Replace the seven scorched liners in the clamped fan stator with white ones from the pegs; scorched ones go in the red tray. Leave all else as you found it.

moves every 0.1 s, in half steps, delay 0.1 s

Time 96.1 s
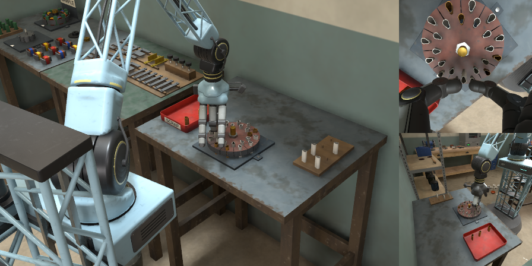C534 R494730608500600500487500401009t500482658i530624657m500515660r470624657e447569553

R500506500t500504500m500495500
R501510498t500504500m500495500
R501514498t500504500
R501518498t500504500m500498500
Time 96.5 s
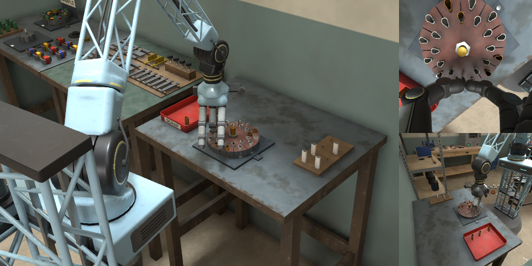C534 R494731608500600500487500401000t500487658i530625657m500509660r470624657e448570554

R501524498t500500499i500499501m500498499r500499501
R501532496t500501499i500494505m500495498r500495505
R501538498t500503499i500493506m500492497r500493506
R499540498i500492506r500492506
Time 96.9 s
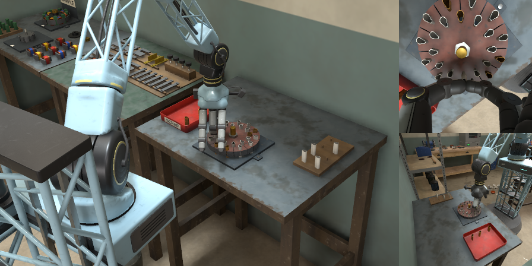C534 R494734608500600501487501401000t500489655i530623658m500508658r470623658e448572555

R499542498t500502501i500492506r500492506
R499542498i500492506r500492506e516524517
R499542496i500492505r500492505e516524517
R499538496i500492505r500492505e512522516
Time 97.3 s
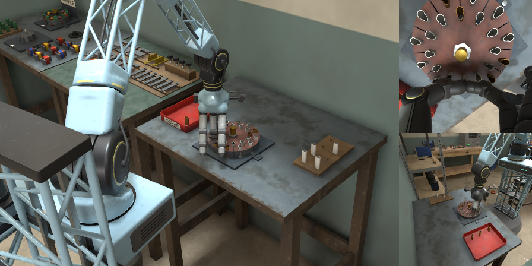C534 R494738608500600501487501401000t500489654i530613666m500507657r470613666e450574557

R498534493i500492505r500492505e509520513
Ri500492505r500492505e509520513
Ri500492505r500492504
Ri500492504
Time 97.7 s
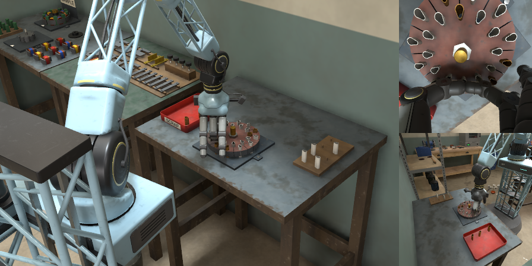C534 R494739608500600501487501401000t500488653i530604672m500507656r470603672e451575558

Rr500496502
Ri500497501m500494501r500497501
R499526496t500500503i500507497m500498502r500505497
R499514496t500496505i500519489m500505504r500517490
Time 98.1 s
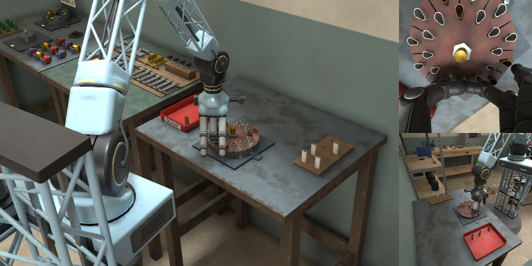C534 R494739608500600501487501401000t500488653i530596676m500507656r470596676e451575558

R499492496t500493505i500523485m500510505r500522487
R498472493t500492505i500519486m500511504r500516489
R500460492498494499500t500493503i500513490r500513490
R501462488498484499500t500497501r500505495
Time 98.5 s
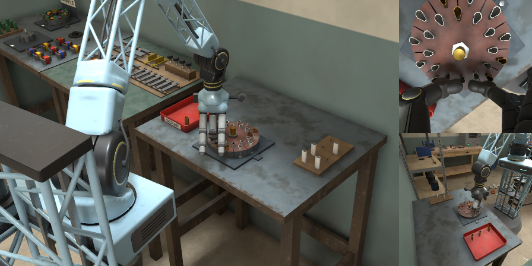C534 R494735607500600500487500401010t500482657i530620661m500516660r470618663e449573556

R502478473500464500500r500505496
R502494457500444500500r500504497
R505504449500436500500
R503514453500440500500
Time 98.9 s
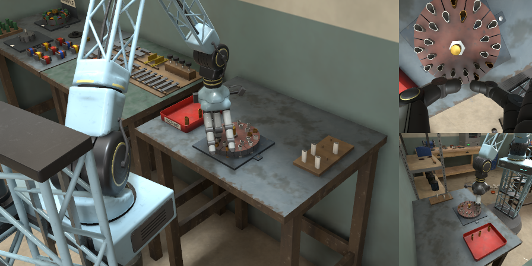C534 R495731600500600500519500402014t500480658i530625657m500518660r470624657e452567550

R501524467500458500500
R501530482499478502500
R500526494499492502500
R500516500
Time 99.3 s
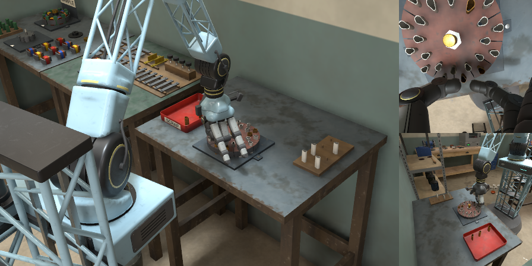C534 R495737594500600500545500411014t500480658i530625657m500518660r470624658e459567547

hold
hold
hold
R501504498t500502500m500498500e504502501
R501506498499500498500t500505500m500495500e503504503
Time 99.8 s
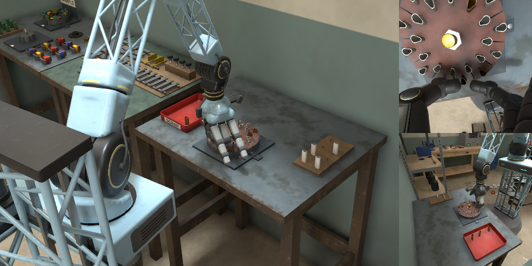C534 R495738594500600500545500411014t500480658i530625657m500518660r470624658e460568548

R501506498t500505500e501504502
Rt500500499m500495500e499502502
Rt500499499m500495500
Rm500495500
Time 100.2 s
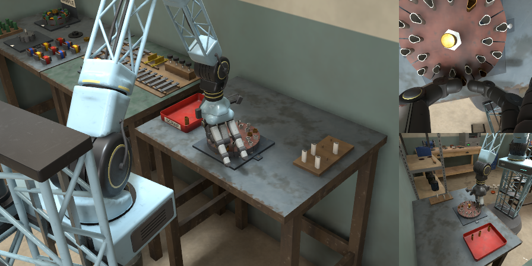C534 R495739594501600499545499411007t500482659i530625657m500513660r470624658e460568548

Rm500495500
Rt500504498i500498501m500496497r500499500
Ri500497502r500499501
Rt500506498i500497502m500496497r500499501
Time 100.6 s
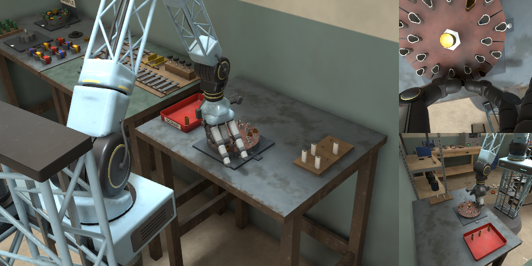C534 R495739594501600499545499411004t500481658i530624658m500508660r470623659e460568548

Ri500495504r500500499
Rt500506498m500494497r500499500
Rm500493496r500499501
Rt500507497i500496503m500492496r500496503
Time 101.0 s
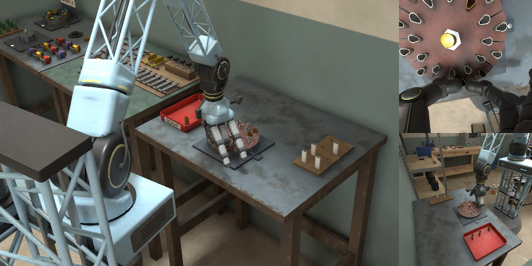C534 R495739594501600499545499411004t500482658i530619661m500509660r470620661e460568548

Rm500491495r500495504
hold
Rt500508496i500498502m500490494r500497502
hold
Rt500509495i500498502m500488493r500498502
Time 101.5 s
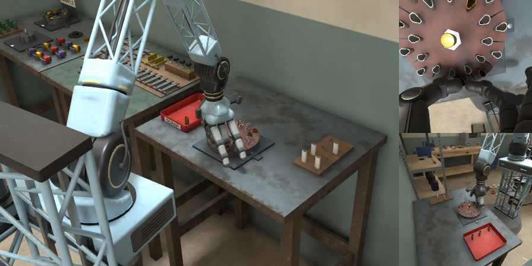C534 R495739594501600499545499411004t500482658i530615664m500509660r470615664e460568548

hold
Rt500510495i500498501m500487492r500498501
Rm500486492r500499500
Rt500511494i500498501m500486491
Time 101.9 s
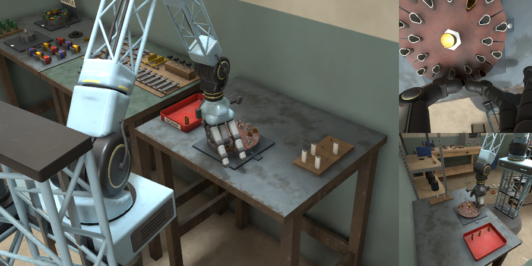C534 R495739594501600499545499411004t500482658i530613666m500509660r470613666e460568548

Rm500485491r500499501
hold
Rt500512493i500498501m500484489r500497502
hold
Rt500513492i500498502m500482488r500498501
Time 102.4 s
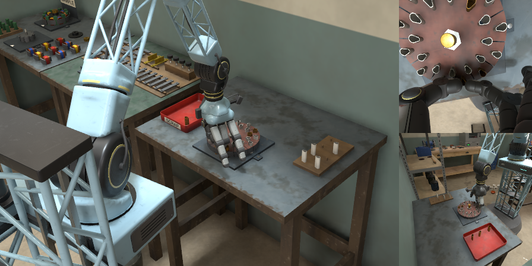C534 R495739594501600499545499411004t500482658i530610668m500509660r470610668e460568548

hold
Rt500514492i500498501m500481488r500498501
hold
Rt500515491i500499501m500480486r500498501
Ri500499501m500479486
hold
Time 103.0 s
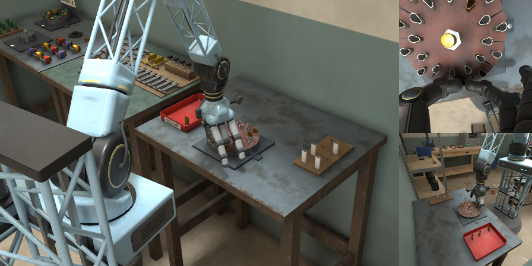C534 R495739594501600499545499411003t500482658i530609669m500509660r470607670e460568548

Rt500516490m500478485r500498501
hold
Rt500517489i500498501m500477483r500498501
hold
Rt500518488i500498501m500475482r500498501
Ri500498501r500498502
hold
Rt500519488i500498501m500474481r500498501
Rt500519487i500498501m500473480r500498501
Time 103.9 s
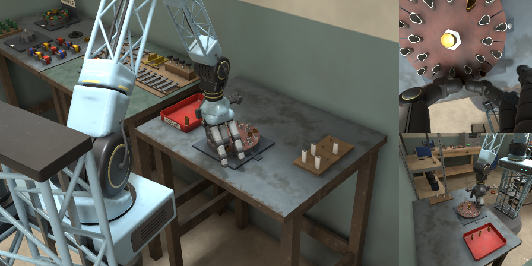C534 R495739594501600499545499411003t500482658i530604672m500509660r470604672e460568548

hold
R502500499t500520486i500498501m500472478r500498501
R502498499
R501496498t500521485i500497501m500471477r500498501
R501492498
R501490498t500522485i500498501m500470476r500498501
R501488498
R500486500t500522483i500498501m500469473r500498501
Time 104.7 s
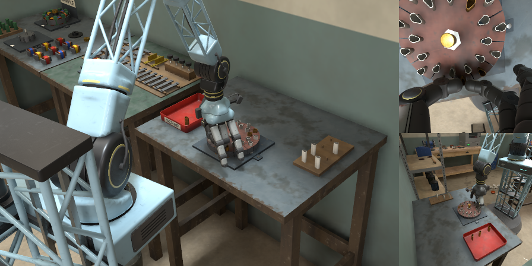C534 R495738594501600499545499411003t500483659i530599674m500509661r470600674e460568548

R502484501
R502484501t500523482i500498501m500468472r500498501
R501484498
R501484498t500524481i500498501m500467470r500497501
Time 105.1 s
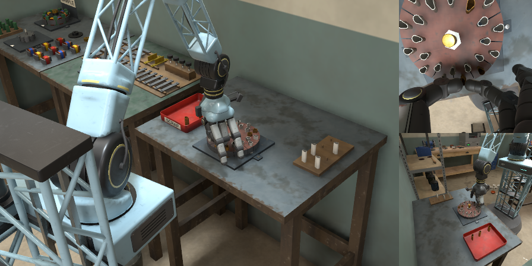C534 R495736594501600499545499411003t500483659i530598675m500509661r470598675e459567547

R501478498
R500478500
R500482500
R501486498
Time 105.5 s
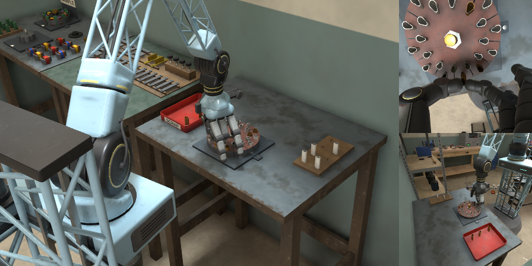C534 R495733594501600499545499411003t500483659i530596675m500509661r470595676e458565546

R501484498
R501482498i500498501m500466470r500499501
R500480500
R500476500
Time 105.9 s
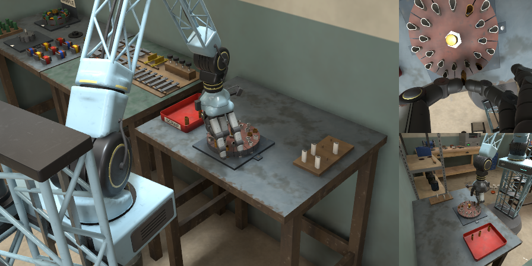C534 R495731594501600499545499411003t500483659i530596676m500509661r470595676e457563544

R499472502
R494474513500498500500
R487486531500494500500
R474496559500488500500
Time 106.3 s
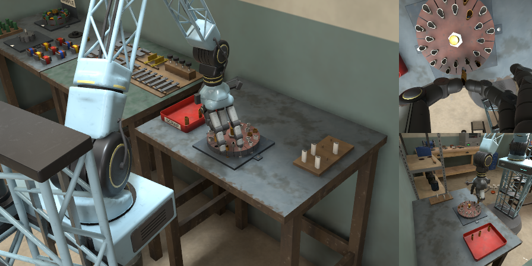C534 R495725595501600500545499411003t500483659i530595676m500509661r470594677e455561541

R463500583499484502500
R456498600500480500500
R453500609500478500500
R450500612500478500500
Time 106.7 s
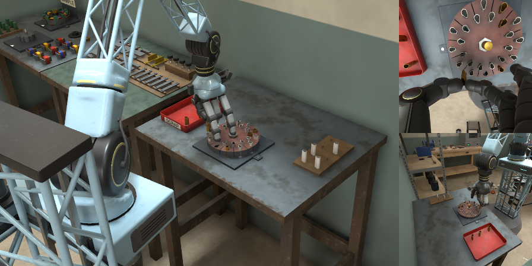C534 R488724611501600499555499417003t500483659i530595676m500509661r470594677e451565548

R452500613502478501500
R452500611502478501500
R454502605502478501500
R462510587502482501500e497546539
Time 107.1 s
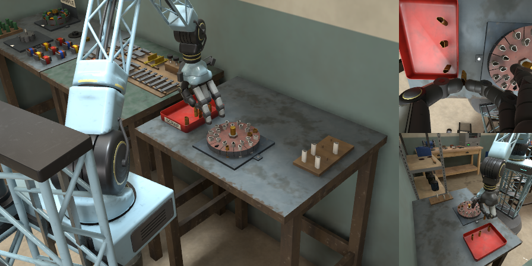C534 R477724636501600499568499427003t500483659i530594676m500509661r470594677e446575558

R473520563502488501500
R487536536502494501500
R493552517
R499554504
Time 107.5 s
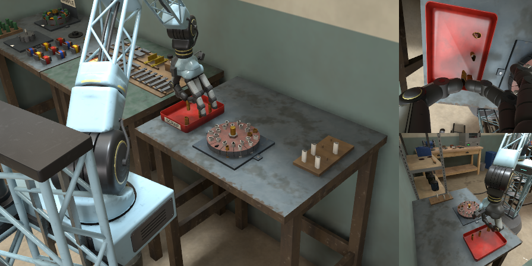C534 R471729650500600499575499434003t500483659i530594676m500509661r470594677e445585566

R501546498
R501530498
R501520498
hold
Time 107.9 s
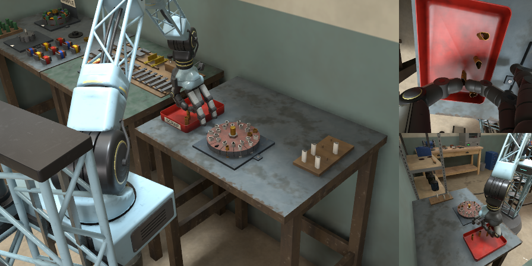C534 R471739651500600499575499434003t500483659i530594676m500509661r470594677e446591570

hold
hold
hold
R500500500t500513491m500481487
R500502500t500501500m500499500
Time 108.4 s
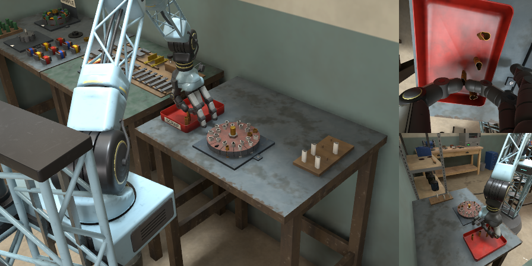C534 R471740651500600500575499434003t500483659i530594676m500509661r470594677e446591570

Rt500499500m500501500
R500500500
R500492500t500498500m500501500
R501480498500498500500m500502500
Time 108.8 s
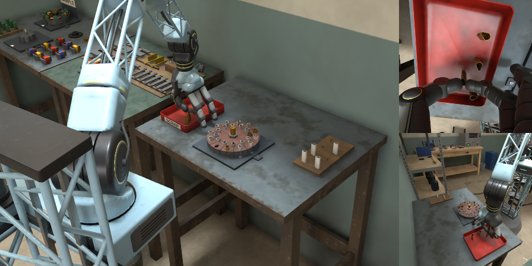C534 R471740651500600500575500434004t500482659i530594676m500510661r470594677e446591570

R503460497t500496500i500511494m500507500r500511494
R511448493500498500500t500494499i500517491m500509499r500519490
R530450482500492500500t500492499i500517491m500511499r500523486
R553462468500484500500t500493499i500516490m500509499r500516489
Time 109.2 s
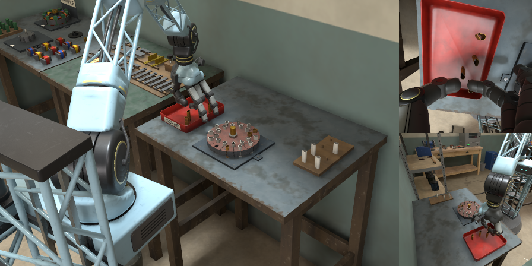C534 R472733650500600500576500435013t500479659i530603672m500515661r470604672e446586567

R579480452500476500500t500496500i500514490r500510492
R595492439499470502500t500499500i500510492r500507494
R605498433499468502500i500506495r500505496e580482461
R609500434500468500500t500501500r500503497e581486459
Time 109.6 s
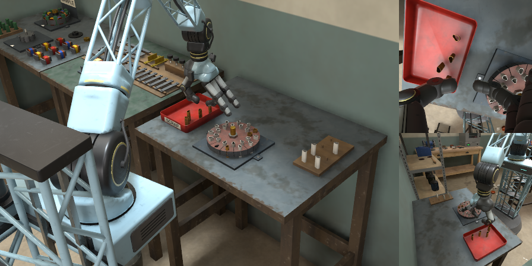C534 R487728641500600500586500449027t500473658i530621660m500524660r470621660e456580561

R607500434498468499500i500502498e576490460
R605498433498468499500r500501499
R606498431500468500500i500502498
R608500432500468500500
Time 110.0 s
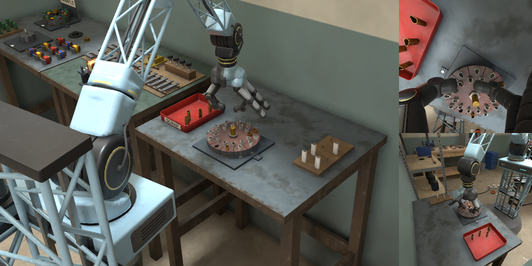C534 R510727626500600500596499471027t500474658i530623659m500524660r470624657e473577552

R609500434500468500500i500503497
R607500434500468500500
R608498432500468500500
R608500432500468500500
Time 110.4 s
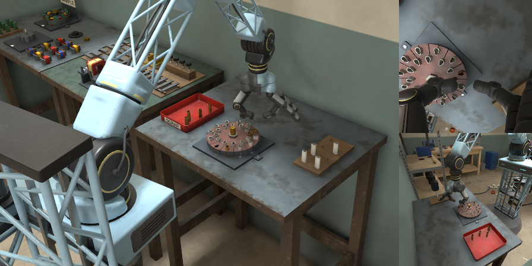C534 R533727612500600500600500496027t500474658i530622659m500524660r470625657e488577542

R607500434498468499500i500504496e570512448
R605500433498468499500
R600500436500470500500
R592504442500472500500
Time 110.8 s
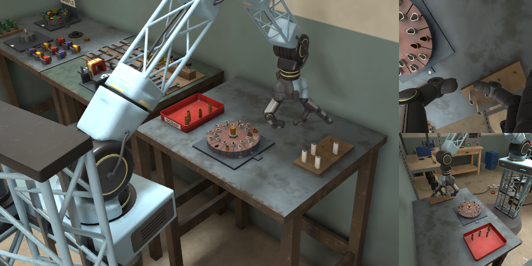C534 R556727597500600499598500521027t500474658i530622659m500524660r470625657e503579530

R572514455500480500500
R548522471501486498500
R523520486
R507512496
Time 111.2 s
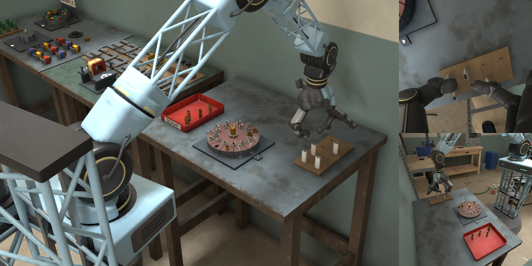C534 R572730587500600500593500536027t500474658i530622659m500524660r470625657e513584523

R501506498500500500500
R500502500
R500500500
hold
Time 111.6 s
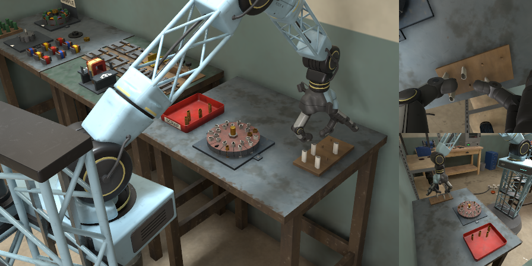C534 R573732586500600500593500537027t500474658i530622659m500524660r470625657e514585523

hold
hold
R500510500t500504500i500502498m500497500
R500520500t500505500m500495500
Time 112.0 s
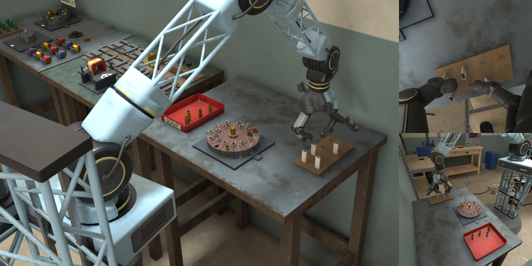C534 R573732586500600500593500537027t500474658i530622659m500524660r470625657e514585523

R500526500m500495500
R500524500t500504500i500503497m500495500
R500518500t500503500m500495500
R500512500t500503500m500495500
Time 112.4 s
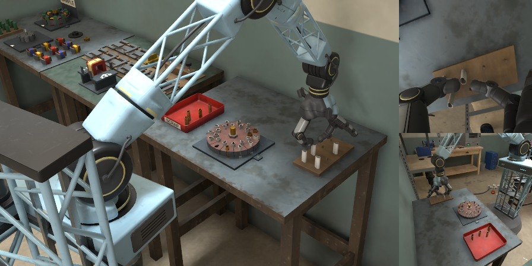C534 R573737586500600500593500537016t500479658i530621661m500518660r470625657e515588524

R500506500t500504500m500495500
Rt500504500m500495500
Rt500504499m500495500
Rt500504499m500495500
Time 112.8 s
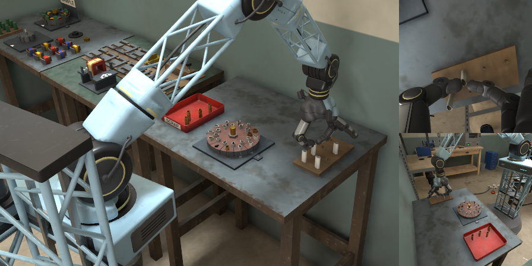C534 R573738586500600500593500537006t500483658i530620661m500512660r470625657e515589525

Rt500504500m500495500
Rt500501499m500497498r500499501
R500494500t500504497i500501499m500492495r500494505
R500486500t500507494i500497502m500488491r500493506
